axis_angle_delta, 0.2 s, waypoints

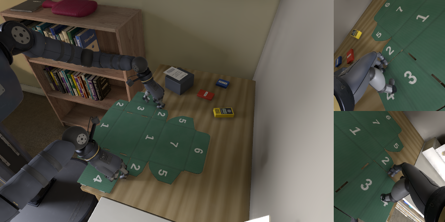R 501 -11 803, -20 -2 -98, 97 10 -20, 68, tips 15 5 124, 24 89 126, 6 88 125, -10 40 66, -22 39 60. L 532 389 782, -19 5 -98, -95 23 20, 30, tips 16 -16 107, 16 -78 108, 6 -44 74, -10 -40 66, -22 -39 60. Base. Camera 802 -321 1505, -19 68 -71, 97 26 -1

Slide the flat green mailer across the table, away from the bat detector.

right position: -1.0 0.3 -0.1; rotation: -0.09 0.82 0.57 0.6; gripper: 6.8; thumb: 0.0 0.0 0.0; index: 0.0 -0.1 -0.1; middle: 0.0 -0.1 0.0; ring: 0.0 0.0 0.1; little: 0.0 0.1 0.0
left position: -1.2 0.2 -0.1; rotation: -0.17 0.98 0.13 0.5; gripper: 3.0; thumb: 0.0 0.0 0.0; index: 0.0 0.1 0.0; middle: 0.0 0.0 0.0; ring: 0.0 0.0 0.0; little: 0.0 0.0 0.0
